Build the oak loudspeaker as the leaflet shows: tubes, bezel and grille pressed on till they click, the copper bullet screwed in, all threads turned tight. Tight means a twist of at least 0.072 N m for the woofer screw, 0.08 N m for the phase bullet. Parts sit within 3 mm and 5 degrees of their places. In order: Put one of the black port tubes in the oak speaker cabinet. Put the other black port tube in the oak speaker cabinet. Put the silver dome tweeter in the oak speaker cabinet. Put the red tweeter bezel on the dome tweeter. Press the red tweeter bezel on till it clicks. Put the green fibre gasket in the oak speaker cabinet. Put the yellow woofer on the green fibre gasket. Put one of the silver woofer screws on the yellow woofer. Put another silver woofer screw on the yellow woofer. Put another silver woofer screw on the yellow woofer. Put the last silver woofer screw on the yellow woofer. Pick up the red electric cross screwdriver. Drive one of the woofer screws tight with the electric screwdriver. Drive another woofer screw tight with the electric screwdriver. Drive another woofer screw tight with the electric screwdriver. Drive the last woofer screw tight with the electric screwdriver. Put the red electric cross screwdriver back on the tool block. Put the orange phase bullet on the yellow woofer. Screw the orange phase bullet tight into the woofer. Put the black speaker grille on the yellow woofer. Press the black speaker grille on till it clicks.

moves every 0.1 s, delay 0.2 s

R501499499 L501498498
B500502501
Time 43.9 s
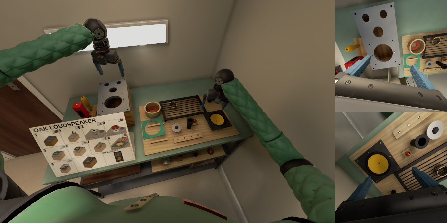C551 R568655380500600500401500513110e636647284 L425611401500600500599500487110e332570316

L501498499 B499508503
B499517506
B498525508
B498532511
B497539514
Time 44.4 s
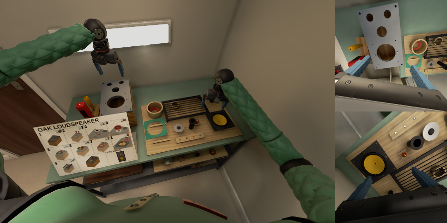C551 R567655380500600500401500513110e635647284 L424611401500600500599500487110e330570316

B496545516
B496549517
B496553518
B495555519
B495555519
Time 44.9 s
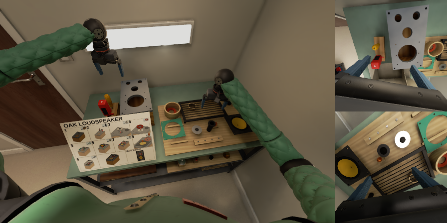C551 R568655380500600500401500513110e636647284 L424611401500600500599500487110e331570316

B496554519
B496551518
B496549518
B496543515
B497536513
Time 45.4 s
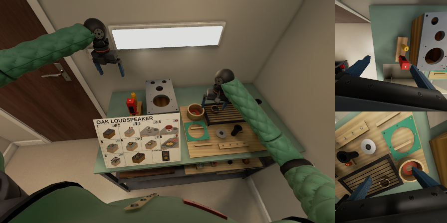C551 R569655380500600500401500513110e640647283 L425611401500600500599500487110e335570317

B498529511
B499522508
B499513504
hold
hold
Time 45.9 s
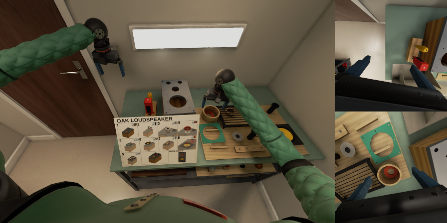C551 R570655380500600500401500513110e638647284 L426611401500600500599500487110e334570317

hold
hold
hold
hold
hold
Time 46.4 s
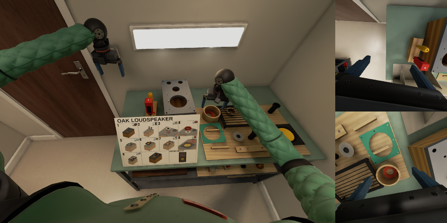C551 R568655380500600500401500513110e636647284 L425611401500600500599500487110e331570316

hold
hold
R507499496500496500460e511489502
R512499493500491500460e526478501
R520499490500487500460e536469497
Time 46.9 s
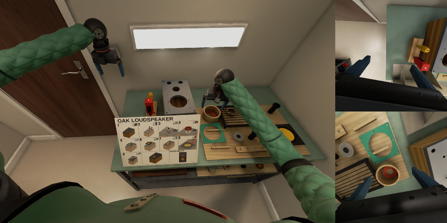C551 R570655379500600500400500509110e638646284 L425611401500600500599500487110e332570316

R524500488500484501461e539466493
R526499487500482501500e542460492
R527500486500481500500e542455492
R528499486500480500500e537457490
R528499486500480501500e528469486 L500499499
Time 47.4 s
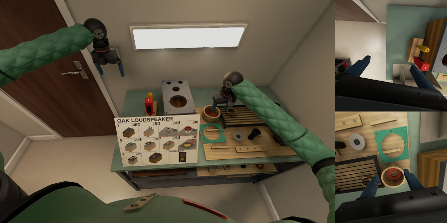C551 R580655374501600500402501482068e660626279 L425611401500600500599500487110e331570316

R527500486500481501500e520481484
R527500487500481500500
R528500486500481500500
R526500486500481501500
R527500487500481500500
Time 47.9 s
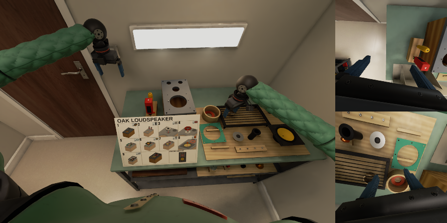C551 R596656366500600500416500446068e673613269 L424611401500600500599500487110e331570316

R527500487500481500500
R527501486500481500500
R527500486500482500500
R527500486500481500500
R526500486500481500500
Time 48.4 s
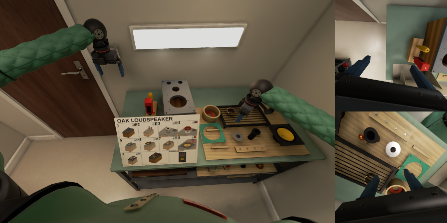C551 R610657360500600500439500420068e682604257 L424611401500600500599500487110e331570316

R526500487500481500500
R527500486500481500500e508490482
R526500486500481500500
R526502486500482500500
R528503487500484500500
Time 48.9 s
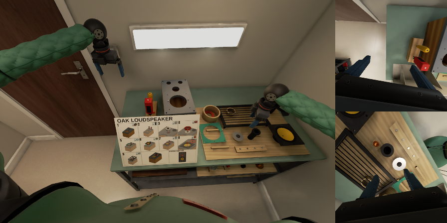C551 R623657354500600500471500404068e687595246 L424611401500600500599500487110e331570316

R526506487500488500500
R519511490500493500500
R510515494
R503514497
R501509498
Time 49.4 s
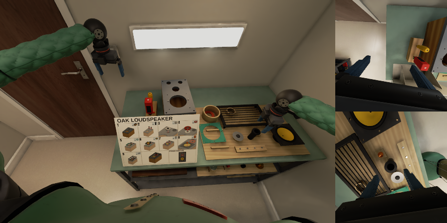C551 R633663349500600500485500401068e690588238 L424611401500600500599500487110e331570317

R500503499
hold
L499498498
hold
hold
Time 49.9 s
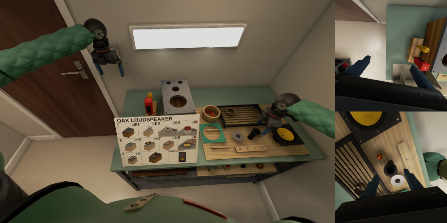C551 R633665349500600500485500401068e690589238 L424611401500600500599500487110e331570317

hold
R499498499
hold
R499498498
R499498498
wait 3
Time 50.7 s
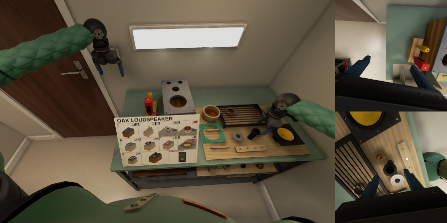C551 R633665349500600500485500401068e690589238 L424611401500600500599500487110e331570317

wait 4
R499508501
R499518502
R498522502
R499518500
R500513499
R500507499
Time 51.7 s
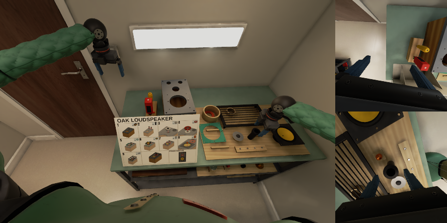C551 R632672350500600499485499401068e689593239 L424611401500600500599500487110e331570317

R499503499
hold
hold
R499498499500500500460
R499498499500500500460
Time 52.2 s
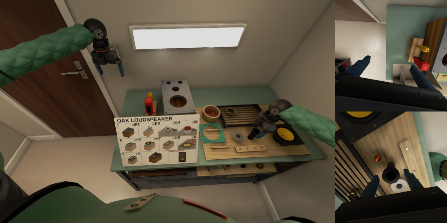C551 R632676350500600500485500401068e689594239 L424611401500600500599500487110e331570317

R500498499500500500460
R500499499501500500460
R500499499501500500490
R499498499500500500490
R499499499500500500490
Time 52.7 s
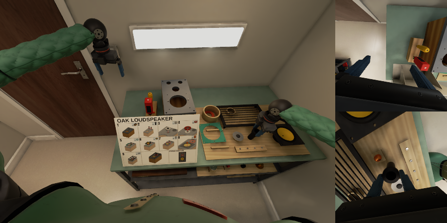C551 R632676350500600500485500401045e689594239 L424611401500600500599500487110e331570317

hold
R500499499
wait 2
R499487500
R495476502
R484470510
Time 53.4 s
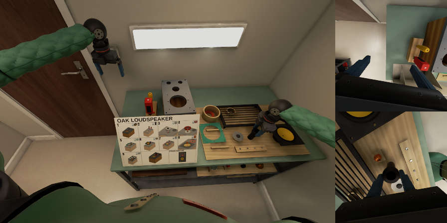C551 R632675350500600500485500401045e689593239 L424611401500600500599500487110e331570317

R471470519500499499500
R462474526499498499500
R458477528500497500500
R457479529
R457479529500498500500
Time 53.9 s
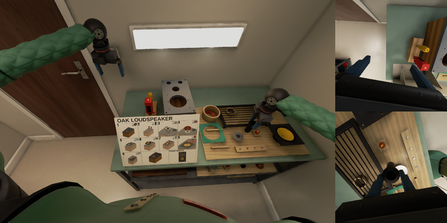C551 R620661359500600500487500401045e684600253 L424611401500600500599500487110e331570317

R456479529500497500500
R458479528500497500500
R457479528500498500500
R456479528500498500500e469510552
R457480529501497500500
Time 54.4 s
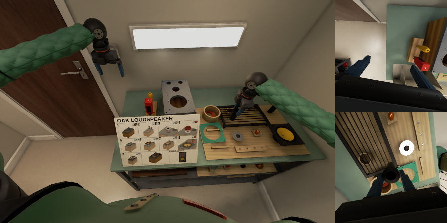C551 R598651374500600500492500400045e672610276 L424611401500600500599500487110e331570316

R458480529501497500500
R458480528e469496549
R458479528500498500500e471485550
R458479528501497501500e470484548
R458480528501497501500e470480546
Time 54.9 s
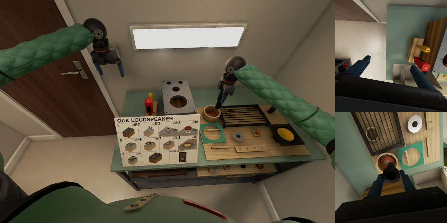C551 R575641389501600500495500400045e657608300 L424611401500600500599500487110e331570316

R458480529e466481546
R459481528500498500500e462487543
R456485529500497500500
R456486529501497500500e458485540
R456488530501497501500e459477539
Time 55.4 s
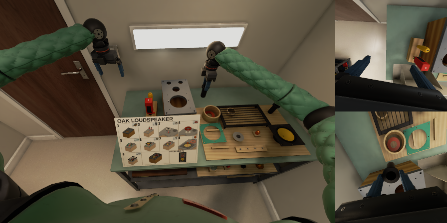C551 R552632405500600499500499400045e641600321 L424611400500600500599500487110e331570315

R457491530e456481536
R456494530501498500500
R456496530501497500500
R456496530
R456497529501498500500
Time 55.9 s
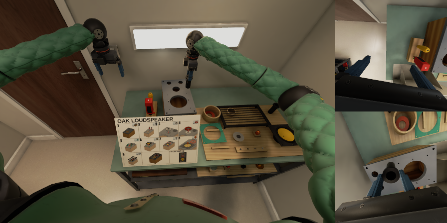C551 R529628421500600500505500400045e619592338 L425611400500600500599500487110e332570315

R458499527501498500500
R462501525501498501500
R473506519
R484510511
R494510504
